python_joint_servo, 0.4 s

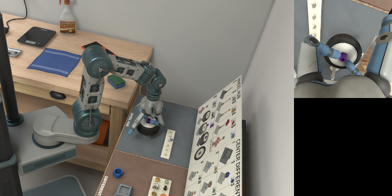R joints 36 -27 0 122 0 58 -115, 488 -142 75, 0 0 -100, -28 96 0, 23, tips 0 -21 127, 123 0 138, 0 21 127, -124 0 139. Torso joints 536. Base. Camera -200 -1043 1143, 46 63 -63, 86 -50 12
arm.servo_j([0.623, -0.468, -0.002, 2.129, 0.000, 1.018, -2.013])
arm.gripper.move(0.023)
arm.move_thumb(0.000, -0.021, 0.127)
arm.move_index(0.123, 0.000, 0.138)
arm.move_middle(0.000, 0.021, 0.127)
arm.move_ring(-0.124, 0.000, 0.139)
torso.move(0.536)
base.move(0.000, 0.000, 0.000)

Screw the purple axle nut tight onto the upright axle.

arm.servo_j([0.730, -0.630, 0.031, 2.092, 0.005, 1.022, -2.776])
arm.gripper.move(0.014)
arm.move_thumb(0.000, -0.016, 0.127)
arm.move_middle(0.000, 0.016, 0.127)
arm.move_ring(-0.123, 0.000, 0.139)
